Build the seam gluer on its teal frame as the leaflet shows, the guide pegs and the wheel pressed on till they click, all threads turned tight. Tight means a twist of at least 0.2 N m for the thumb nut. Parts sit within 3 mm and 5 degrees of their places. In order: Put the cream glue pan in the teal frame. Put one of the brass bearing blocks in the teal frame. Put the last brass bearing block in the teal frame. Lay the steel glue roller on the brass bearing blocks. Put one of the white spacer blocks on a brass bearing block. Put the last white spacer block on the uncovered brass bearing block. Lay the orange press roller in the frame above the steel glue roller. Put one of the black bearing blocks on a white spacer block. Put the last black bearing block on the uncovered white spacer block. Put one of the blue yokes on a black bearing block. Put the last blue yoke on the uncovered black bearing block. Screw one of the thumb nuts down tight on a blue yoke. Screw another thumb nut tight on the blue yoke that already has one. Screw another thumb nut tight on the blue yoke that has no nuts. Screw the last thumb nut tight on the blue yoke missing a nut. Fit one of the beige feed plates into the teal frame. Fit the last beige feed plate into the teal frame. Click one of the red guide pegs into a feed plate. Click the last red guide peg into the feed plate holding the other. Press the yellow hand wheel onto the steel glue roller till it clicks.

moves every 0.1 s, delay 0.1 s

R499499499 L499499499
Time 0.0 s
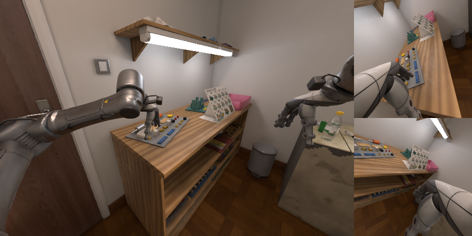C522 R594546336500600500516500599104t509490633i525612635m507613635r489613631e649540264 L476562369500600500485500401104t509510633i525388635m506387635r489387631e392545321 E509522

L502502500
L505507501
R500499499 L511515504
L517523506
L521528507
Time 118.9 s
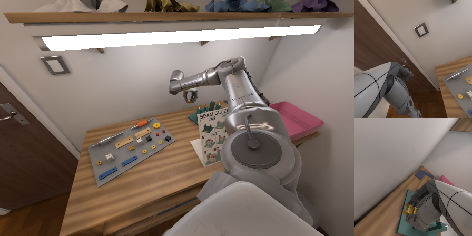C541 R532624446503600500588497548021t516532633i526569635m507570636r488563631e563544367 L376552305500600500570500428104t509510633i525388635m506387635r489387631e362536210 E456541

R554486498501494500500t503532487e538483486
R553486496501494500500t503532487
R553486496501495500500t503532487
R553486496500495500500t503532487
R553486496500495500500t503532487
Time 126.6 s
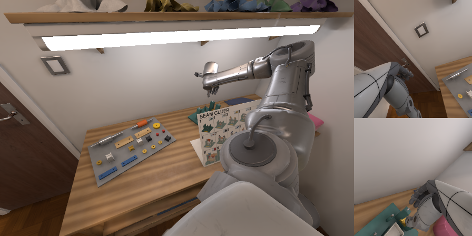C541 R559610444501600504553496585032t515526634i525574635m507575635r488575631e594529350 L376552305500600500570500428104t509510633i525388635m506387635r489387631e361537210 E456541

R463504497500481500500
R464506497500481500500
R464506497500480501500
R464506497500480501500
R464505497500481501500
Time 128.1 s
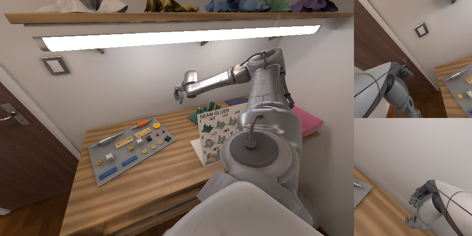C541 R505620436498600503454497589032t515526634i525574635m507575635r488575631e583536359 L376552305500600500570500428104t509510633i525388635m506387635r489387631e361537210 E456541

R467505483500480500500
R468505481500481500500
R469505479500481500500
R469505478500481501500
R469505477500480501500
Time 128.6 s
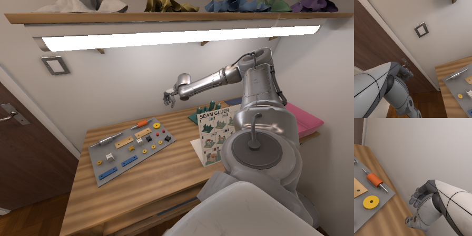C541 R486624426497600502424497565032t515526634i525574635m507575635r488575631e575537363 L376552305500600500570500428104t509510633i525388635m506387635r489387631e361537210 E456541

R470505475500480500500e477497508
R470506474500481500500
R470505472500481500500
R471505470500480500500
R471505469500480500500
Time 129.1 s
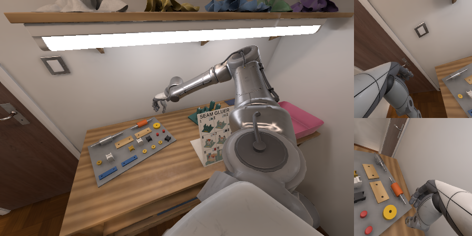C541 R471627413496600501406496534032t515526634i525574635m507575635r488575631e565536366 L376552305500600500570500428104t509510633i525388635m506387635r489387631e361536210 E456541

R472505468500481500500
R472505466500481500500e477505506
R472506465500480500500
R472505465500480500500
R473506465500480499500
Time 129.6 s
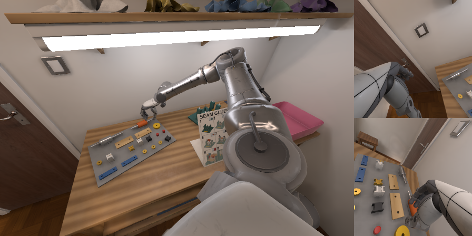C541 R458631398496600500400496503032t515526634i525574635m507575635r488575631e557537369 L376552305500600500570500428104t509510633i525388635m506387635r489387631e361537210 E456541

R473505465500480500500
R473506465500481500500e474516504
R472506465500481500500e472516503
R472505465500480500500e469515502
R473506465500480500500
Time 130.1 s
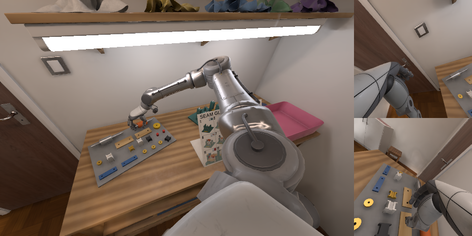C541 R443634380497600499405497468032t515526634i525574635m507575635r488575631e545545371 L376552305500600500570500428104t509510633i525388635m506387635r489387631e361537210 E456541

R473506466500481500500
R475512469500483500500
R478518473500485500500
R487521482500490500500
R495519492
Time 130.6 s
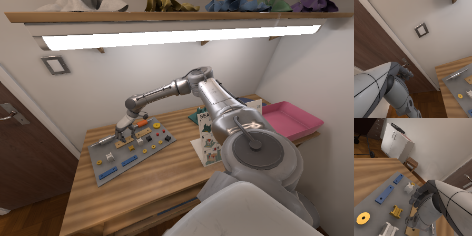C541 R430642364498600498421497439032t515526634i525574635m507575635r488575631e529556370 L376552305500600500570500428104t509510633i525388635m506387635r489387631e362536210 E456541

R500512498e493508498
hold
hold
hold
hold
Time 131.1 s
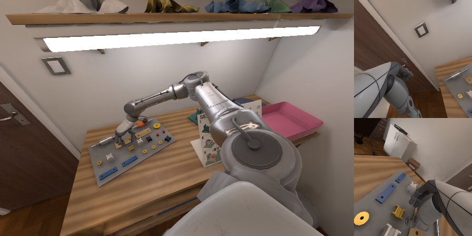C541 R430646364498600498421497439032t515526634i525574635m507575635r488575631e527558370 L376553305500600500570500428104t509510633i525388635m506387635r489387631e362537210 E456541

hold
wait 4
R501500499
hold
hold
hold
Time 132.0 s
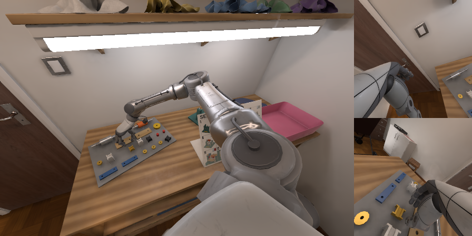C541 R430646364498600498421497439032t515526634i525574635m507575635r488575631e527558370 L376553305500600500570500428104t509510633i525388635m506387635r489387631e362537210 E456541

R505503494t500498499i500502500m500502500r500502500
R509509489
R510515488500499500500t500499500
R507518490
R504518494
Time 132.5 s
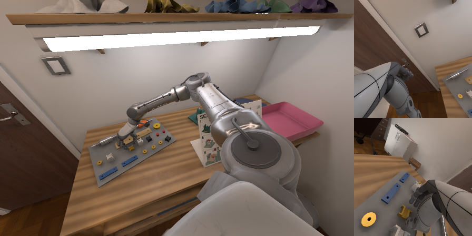C541 R433652360498600498421497438035t514525634i525576635m507576635r488577631e529561370 L376553305500600500570500428104t509510633i525388635m506387635r489387631e361537210 E456541

R502514497
R501507499
hold
hold
R501499498
Rt500502500m500499500r500498500
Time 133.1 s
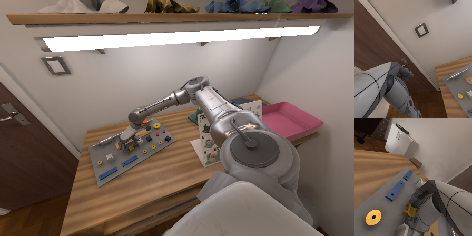C541 R433656360498600498421497438035t514525634i525576635m507576635r488577631e529564369 L376553305500600500570500428104t509510633i525388635m506387635r489387631e362537210 E456541

Rt501506500i500496500m500495500r500495500
Rt501509500i500493500m500492500r500491500
Rt502510500i500490500m500490500r500490500
R500499499t500499500i500491500m500495500r500495500
Rt501512496i499496498m499498498
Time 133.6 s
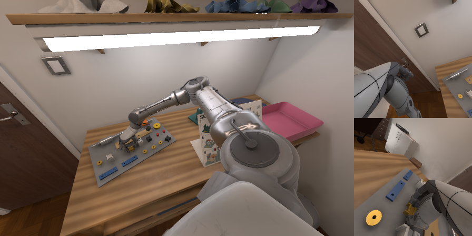C541 R433656359498600498421497438023t515530635i525570636m507570636r488567632e529564369 L376553305500600500570500428104t509510633i525388635m506387635r489387631e362537210 E456541

Rt503526490i498491496m499495497
Rt505538484i498487494m499493496
Rt504533486i498483494m500491496
Rt503531488i498481494m500488496r500499500
Rt503530488i497480493m500487495
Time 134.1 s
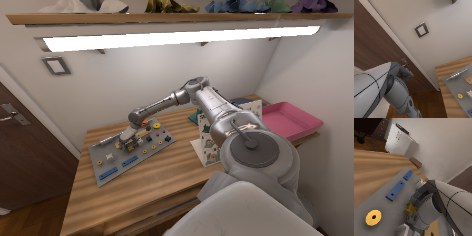C541 R433656359498600498421497438021t516534633i525572635m506572635r488567632e529564369 L376553305500600500570500428104t509510633i525388635m506387635r489387631e362537210 E456541

Rt503530488
Rt503530487
Rt503530487
Rt502530487
R501497499t502530488
R501491499t502530488e497493501
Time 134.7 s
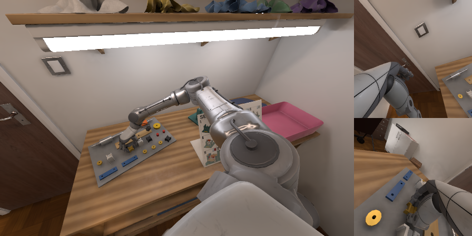C541 R433656359498600498421497438021t516534633i524571635m507571635r488566631e529564369 L376553305500600500570500428104t509510633i525388635m506387635r489387631e362537210 E456541

R501481499t502530488
R503467501t502530487
R507456503t502530488
R517453507t502530488
R526455512500500500500t502530488e527475502
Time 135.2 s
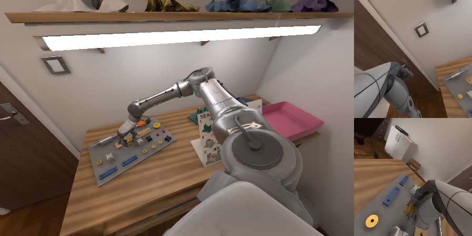C541 R435641360497600498421497438021t516534633i524571635m507571635r488566631e532555370 L376552305500600500570500428104t509510633i525388635m506387635r489387631e362536210 E456541

R536464518t502530488e533479500
R543474522t501530488e537486498
R548486524t501530488e538491496
R549491526t501530488
R550494526t501530488
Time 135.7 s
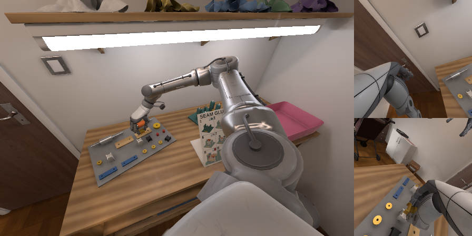C541 R455627371497600499421497438021t516534633i524571635m507571635r488566631e551544370 L376552305500600500570500428104t509510633i525388635m506387635r489387631e361537210 E456541

R551495526t501530488
R550495525t501530488e529495492
R549495525t501530488e525494492
R549495525t501530488e521495493
R549495525t500530488e521497492
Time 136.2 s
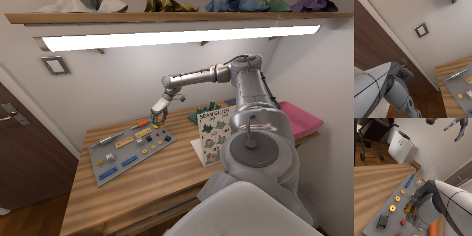C541 R481625385497600498421496438021t516534633i524571635m507571635r488566631e569541366 L376552305500600500570500428104t509510633i525388635m506387635r489387631e361537210 E456541

R550495525t500530488e518498493
R549494525t500530488e516498493
R549493525t500530488e513498494
R549493525t500530488e510498495
R549492525t500530488e508499496
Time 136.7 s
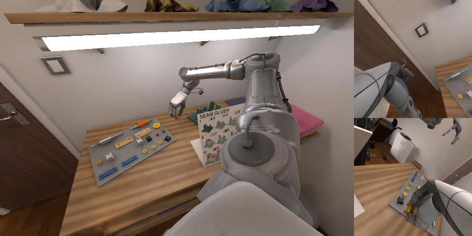C541 R507622399497600498421496438021t516534633i524571635m507571635r488566631e580539361 L376552305500600500570500428104t509510633i525388635m506387635r489387631e361536210 E456541

R548491524t500530488i499481493e505498497
R548489524t500529488
R548488524t500530488
R548488524500499499500t500530488
R547491524t499530488i497482494
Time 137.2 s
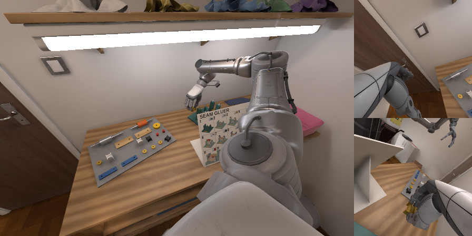C541 R535617414497600498422496438021t516534633i526571635m507571635r488566631e585538358 L376552305500600500570500428104t509510633i525388635m506387635r489387631e361537210 E456541

R541503521t499530488
R532517516t499530488
R518523508t499530488
R506520502t499529488
R500511499t499529488
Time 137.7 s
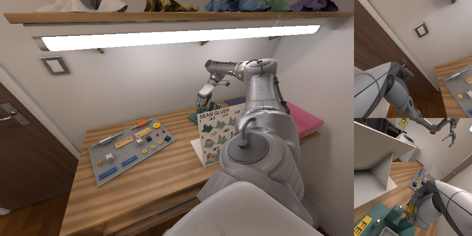C541 R548624421497600497422496438021t516534633i525571635m507571635r488566631e581545361 L376552305500600500570500428104t509510633i525388635m506387635r489387631e361537210 E456541

Rt499529489
Rt499529489m499487495
Rt499529489
Rt499530488
Rt499530488
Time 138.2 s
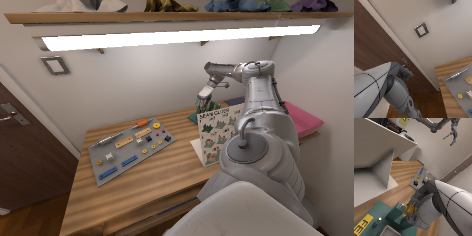C541 R549625421498600498422497438021t516533634i525571635m506571635r488566631e580546361 L376552305500600500570500428104t509510633i525388635m506387635r489387631e361537210 E456541

R499498498t499530488
Rt499530488
Rt499530488
Rt498530488
Rt498530488
Rt498530488
Rr500508500
hold
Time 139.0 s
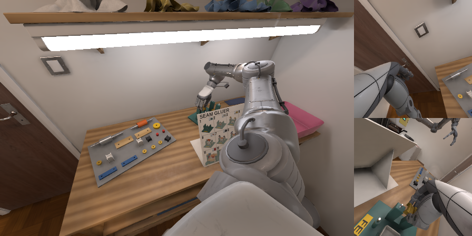C541 R548625421498600498422497438021t516533634i524571635m506571635r488566631e580546361 L376552305500600500570500428104t509510633i525388635m506387635r489387631e361537210 E456541

hold
hold
hold
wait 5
R500501498500499500500
R500504498
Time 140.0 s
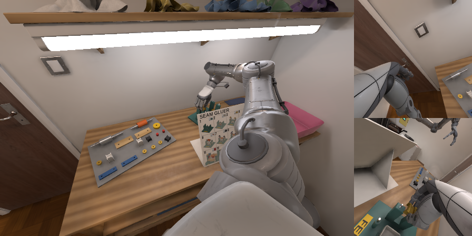C541 R548625421498600498422497438021t516533634i524571635m506571635r488574632e580546361 L376552305500600500570500428104t509510633i525388635m506387635r489387631e361537210 E456541

R500505498499499500500e489505505
R500503498
R499503498
R500504498
hold
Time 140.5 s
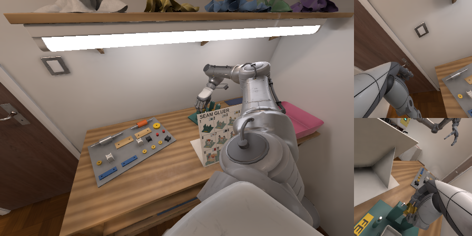C541 R548628421498600497423496437021t516533634i524571635m506571635r488574632e578548362 L376552305500600500570500428104t509510633i525388635m506387635r489387631e361537210 E456541

hold
hold
R500507498
R500515498
R500523498
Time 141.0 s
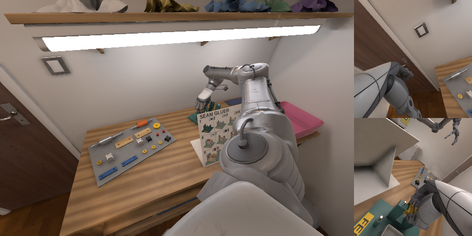C541 R548631421498600497423496437021t516533634i524571635m506571635r488574632e578549363 L376552305500600500570500428104t509510633i525388635m506387635r489387631e361537210 E456541

R500525498
R500526498
R500525498
R500520498501500500500
R500513498
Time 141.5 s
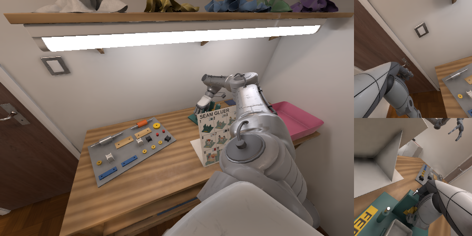C541 R548645421497600497423496437021t516533634i524571635m506571635r488574632e574558364 L376552305500600500570500428104t509510633i525388635m506387635r489387631e361537210 E456541

R501506498
R500501498
hold
hold
Rt504522493i499486496m500491497
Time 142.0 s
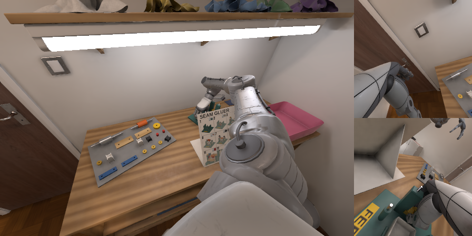C541 R548648421497600497423496437021t516533634i524571635m506571635r488574632e572561364 L376552305500600500570500428104t509510633i525388635m506387635r489387631e361537210 E456541

Rt501508498i500495499m500497499
Rt500499500i500501500m500501500
Rr500501500
Ri499501500m500501500r500502500
Rt500500499r500502500
Rt500498500i500503500m500503500r500503500
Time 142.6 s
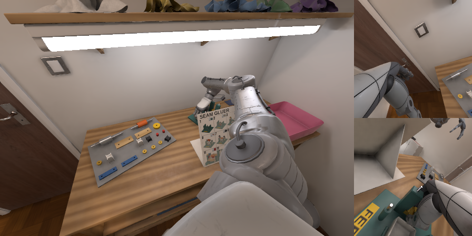C541 R548647421498600497423496437026t515531633i524573635m506573635r488576632e572561364 L376552305500600500570500428104t509510633i525388635m506387635r489387631e361537210 E456541

Rt500497500r500502500
Rt500498500r500501500
Rt500497500i501500500m500499500r500498500
Ri500498500m500499500
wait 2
R500491498 L500505498
R500481498 L500511498
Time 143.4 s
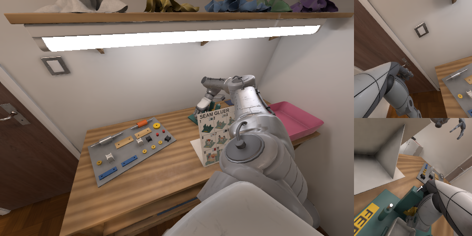C541 R548647421498600497423496437030t515528633i525574635m506574635r488575632e573560364 L376553305500600500570500428104t509510633i525388635m506387635r489387631e361537210 E456541

R500467498e505481501 L500520498
R499457498i500501500e508473499 L499528498
R494449496500501500500t500500501e511470497 L499532499
R487449494500503500500e514471492 L499531499
R475458490500507500500e513474493 L500524499
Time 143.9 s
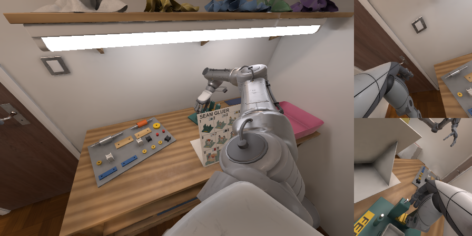C541 R547628420498600498422497437031t515527634i525574635m506574635r488575632e580545361 L376565305500600500570500428104t509510633i525388635m506387635r489387631e360545208 E456541

R463471486499510500500e510479492 L500516498
R454488482499511500500e506488495 L500508498
R450501482500512501500e502494498
R449511482500512501500e497499501 L500500499
R450514482500512501500
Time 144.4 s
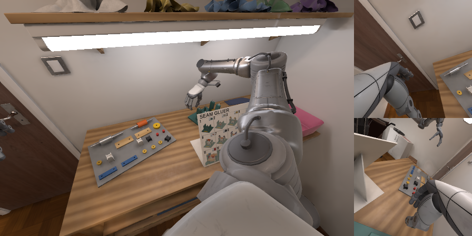C541 R526619414498600498412497453031t515527634i525574635m506574635r488575632e584537359 L375572305500600500570500428104t509510633i525388635m506387635r489387631e360548207 E456541

R453515482500512500500
R458514484500511500500
R471514489501507501500
R484514493501504501500
R494509496
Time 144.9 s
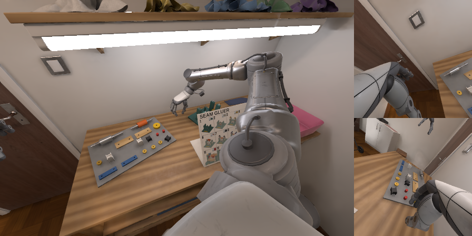C541 R506627407498600498405498468031t515527634i525574635m506574635r488575632e582539360 L375572305500600500570500428104t509510633i525388635m506387635r489387631e360548207 E456541

R499503498
R500499499
hold
L500499498
hold
L499499498
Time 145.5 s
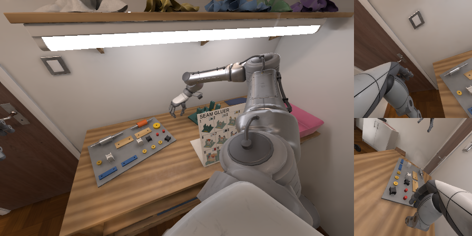C541 R505629406498600498405497469031t515527634i525574635m506574635r488575632e581540361 L376571305500600500570500428104t509510633i525388635m506387635r489387631e360548207 E456541

hold
L499499497
hold
hold
hold
B500500495
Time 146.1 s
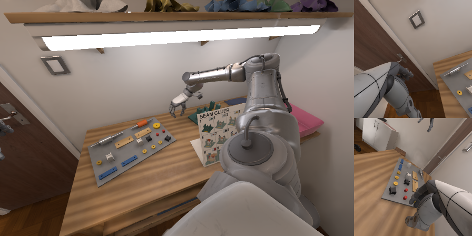C541 R505629406498600498405497469031t515527634i525574635m506574635r488575632e581540361 L375571305500600500570500428104t509510633i525388635m506387635r489387631e360548207 E456541

B499501482
B498502467
B498502462
B498502471
hold
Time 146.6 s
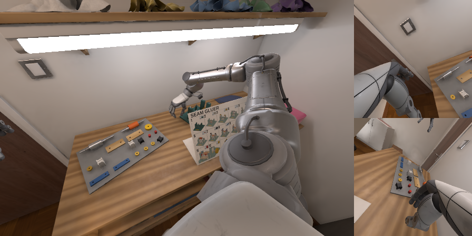C541 R505629406497600498405497469031t515527634i525574635m506574635r488575632e581540360 L375571305500600500570500428104t509510633i525388635m506387635r489387631e359548207 E456541

hold
hold
hold
hold
hold
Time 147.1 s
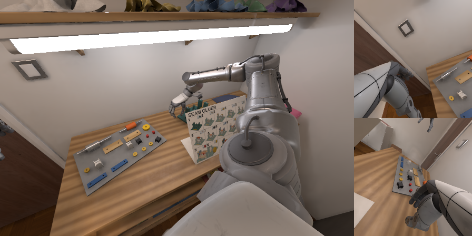C541 R505629406498600498405497469031t515527634i525574635m506574635r488575632e582540361 L375571305500600500570500428104t509510633i525388635m506387635r489387631e360548207 E456541

hold
hold
hold
R492499496500502500500t500497500i500502500m500503500r500502500
R484499493500504500500t499494500i500506500m500506500r500506500
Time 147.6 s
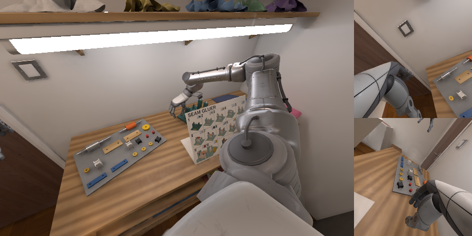C541 R504629406498600498405497470032t515527634i525575635m506575635r488576632e581540361 L375571305500600500570500428104t509510633i525388635m506387635r489387631e360548207 E456541

R471499489500507500500t499491500i500509500m500509500r500509500
R460498486501510500500
R452498483501512499500
R449498482500513499500e475496510
R448499481500514500500e471492510
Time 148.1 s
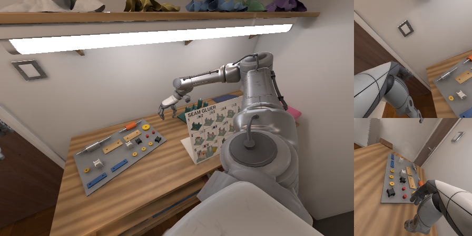C541 R486629401499600498401498485049t513518634i525584635m506584635r488584632e577539363 L375571305500600500570500428104t509510633i525388635m506387635r489387631e360548207 E456541

R448499482501514500500
R447499481501513500500
R447498481501513501500
R447498481501513501500
R447499481501513501500
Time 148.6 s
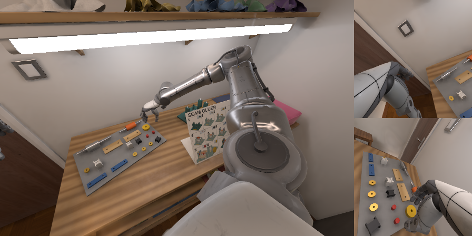C541 R456629391499600499401499512050t513518634i525584635m506584635r488585632e557537368 L375571305500600500570500428104t509510633i525388635m506387635r489387631e360548207 E456541

R447500481501513500500
R448500482501514500500
R448499482501514501500
R448499482501514501500
R447499482501513500500
